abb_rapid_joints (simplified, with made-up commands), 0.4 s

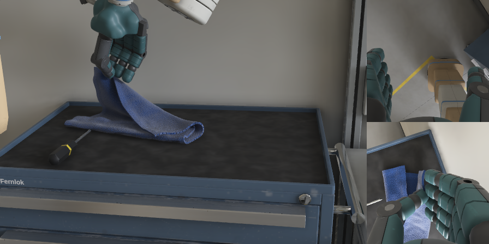R joints 14 60 80 59 -76 62, 552 -600 132, 38 -2 -93, 38 -91 17, 0, tips 0 -12 179, 43 5 183, 14 5 183, -14 5 183, -43 5 183. L joints 49 13 57 15 -105 97, 653 241 98, 0 0 -100, 0 -100 0, 156, tips 0 97 180, 43 -93 183, 14 -93 183, -14 -93 183, -43 -93 183. Torso joints 728. Camera -586 -41 407, 79 -53 -32, -56 -82 -3
T_ROB_R: MoveAbsJ [14.3,59.6,80.5,58.8,-76.2,61.8], v10, fine, tool0;
T_ROB_R: g_MoveTo 0.0;
T_ROB_R: Set_thumb [0.0,-11.9,179.4];
T_ROB_R: Set_index [42.7,4.7,183.2];
T_ROB_R: Set_middle [14.2,4.8,183.3];
T_ROB_R: Set_ring [-14.2,4.7,183.2];
T_ROB_R: Set_little [-42.7,4.6,183.2];
T_ROB_L: MoveAbsJ [49.1,13.0,57.1,14.9,-104.6,97.2], v10, fine, tool0;
T_ROB_L: g_MoveTo 156.4;
T_ROB_L: Set_thumb [0.0,96.6,180.2];
T_ROB_L: Set_index [42.7,-93.4,183.4];
T_ROB_L: Set_middle [14.2,-93.4,183.4];
T_ROB_L: Set_ring [-14.2,-93.4,183.4];
T_ROB_L: Set_little [-42.7,-93.4,183.4];
Set_torso [728.5];

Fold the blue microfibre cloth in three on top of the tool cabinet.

T_ROB_R: MoveAbsJ [13.9,59.8,81.0,58.8,-75.7,62.5], v10, fine, tool0;
T_ROB_R: Set_thumb [0.0,15.7,164.0];
T_ROB_R: Set_index [42.7,-6.9,177.8];
T_ROB_R: Set_middle [14.2,-6.8,177.8];
T_ROB_R: Set_ring [-14.2,-6.9,177.7];
T_ROB_R: Set_little [-42.7,-6.9,177.7];
